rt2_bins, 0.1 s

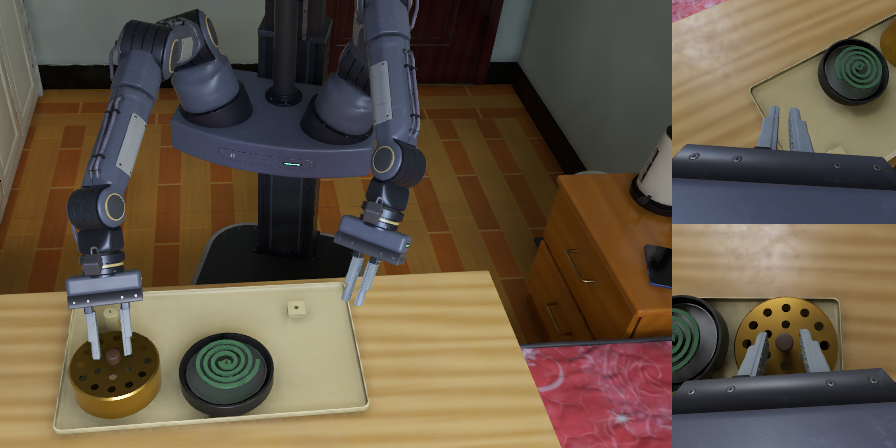R 786 -119 848, 58 23 -78, 37 -93 0, 36. L 662 247 920, 58 -18 -80, -30 -95 0, 11. Base. Camera 1510 275 1798, -76 -6 -65, -14 99 7

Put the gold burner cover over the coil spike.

0 128 128 126 128 128 128 171 128 128 128 128 128 128 229 128 128 128
